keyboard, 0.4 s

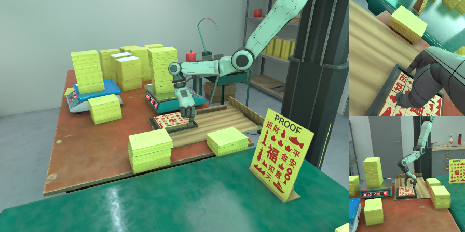R 48 594 1203, -3 98 21, 33 21 -92, 40, tips 20 16 146, 19 98 148, 8 53 89, -13 48 79. Base. Camera 1439, -2 44 90, 100 4 0

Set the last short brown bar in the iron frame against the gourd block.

> r1 z3 thumb -1 0 0 index 0 -1 0
